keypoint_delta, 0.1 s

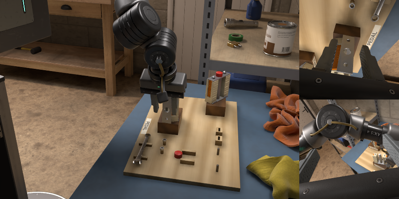R -194 61 791, 76 23 60, 58 15 -80, 110. L 47 451 818, 9 94 33, -96 0 26, 40. Base. Camera 558, 0 46 89, 100 -1 0

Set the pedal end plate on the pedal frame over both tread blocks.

R500500500 L501502504 B500500500
